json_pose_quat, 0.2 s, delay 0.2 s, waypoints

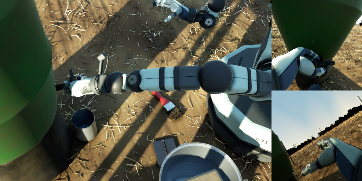R 545 24 461, 62 78 4, 75 -61 25, 81, tips 13 -10 103, 18 89 104, 3 90 105, -11 90 102. L 698 450 404, 68 -45 -58, -55 -83 1, 28, tips 12 -19 105, 17 -60 105, 4 -60 105, -11 -60 102. Camera 246 921 1194, 24 -54 -81, -90 -43 2
{"right": {"position": [0.545, 0.024, 0.461], "rotation": [0.228, -0.582, -0.377, -0.683], "gripper": 0.081, "thumb": [0.013, -0.010, 0.103], "index": [0.018, 0.089, 0.104], "middle": [0.003, 0.090, 0.105], "ring": [-0.011, 0.090, 0.102]}, "left": {"position": [0.698, 0.450, 0.404], "rotation": [0.135, 0.851, -0.253, 0.440], "gripper": 0.028, "thumb": [0.012, -0.019, 0.105], "index": [0.017, -0.060, 0.105], "middle": [0.004, -0.060, 0.105], "ring": [-0.011, -0.060, 0.102]}}

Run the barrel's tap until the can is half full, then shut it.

{"right": {"position": [0.544, 0.024, 0.461], "rotation": [0.228, -0.582, -0.377, -0.684]}, "left": {"gripper": 0.014, "thumb": [0.013, -0.027, 0.105], "index": [0.017, -0.053, 0.105], "middle": [0.004, -0.051, 0.105], "ring": [-0.011, -0.052, 0.102]}}
